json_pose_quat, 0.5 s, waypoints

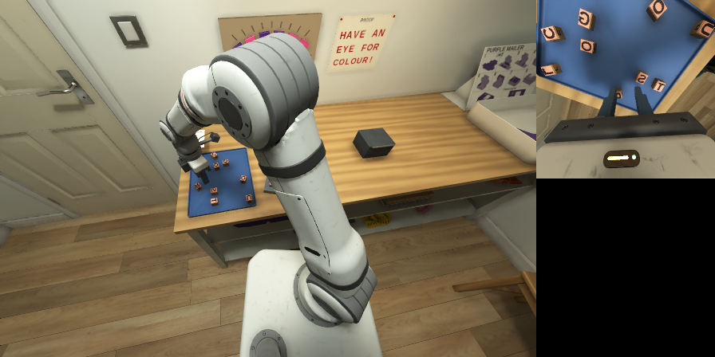R 392 403 80, 0 -1 -100, -73 -68 0, 32. Camera -3 153 620, 59 2 -80, 3 -100 0
{"arm": {"position": [0.392, 0.403, 0.080], "rotation": [0.004, 0.917, -0.399, 0.003], "gripper": 0.032}}

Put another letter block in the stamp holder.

{"arm": {"position": [0.389, 0.440, 0.064], "rotation": [0.000, 0.932, -0.363, 0.002]}}
